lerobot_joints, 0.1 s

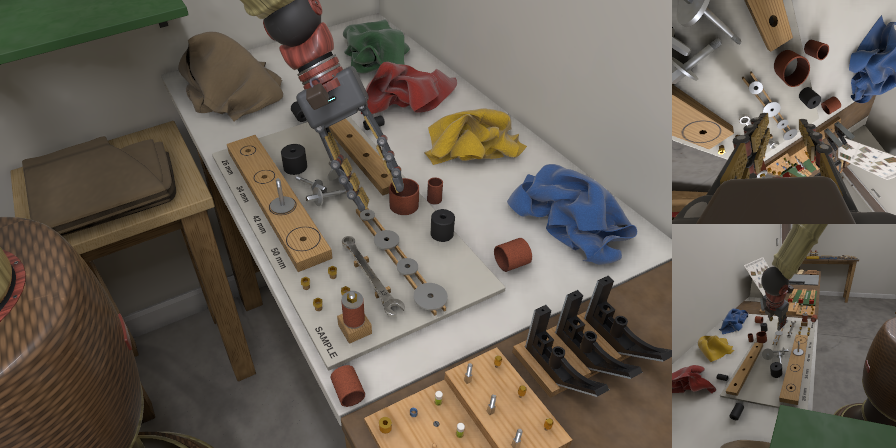R joints -10 25 22 98 -55 45 -10, 632 -57 108, 17 -55 -82, 86 -33 40, 48. Torso joints 244. Base. Camera 310 -681 705, 27 67 -69, 90 -43 -7
{"j1.pos": -9.8, "j2.pos": 24.6, "j3.pos": 22.4, "j4.pos": 97.7, "j5.pos": -54.5, "j6.pos": 44.8, "j7.pos": -10.1, "grip.pos": 37, "t1.pos": 244.3, "forward.pos": 0.0, "left.pos": 0.0, "turn_left.pos": 0.0}

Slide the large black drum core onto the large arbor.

{"j1.pos": -3.7, "j2.pos": 28.3, "j3.pos": 18.2, "j4.pos": 93.2, "j5.pos": -38.4, "j6.pos": 42.9, "j7.pos": -20.1, "grip.pos": 37, "t1.pos": 244.3, "forward.pos": 0.0, "left.pos": 0.0, "turn_left.pos": 0.0}
